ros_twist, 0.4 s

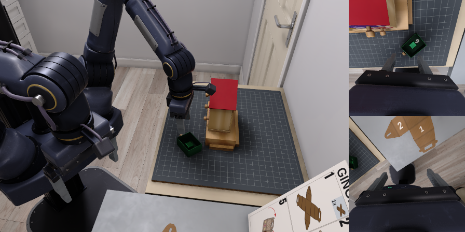R 449 -121 256, 0 0 -100, 0 -100 0, 110. L 417 248 101, 5 7 -100, 36 -93 -4, 58. Base. Camera 782 -276 700, -46 59 -66, 80 61 -1

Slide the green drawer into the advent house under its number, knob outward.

right_twist: {linear: {x: 0.000, y: 0.000, z: 0.000}, angular: {x: 0.00, y: 0.00, z: 0.00}}
right_gripper: {position: 0.110}
left_twist: {linear: {x: -0.056, y: 0.023, z: -0.048}, angular: {x: -0.10, y: 0.02, z: -1.43}}
left_gripper: {position: 0.028}
cmd_vel: {linear: {x: 0.000, y: 0.000}, angular: {z: 0.000}}
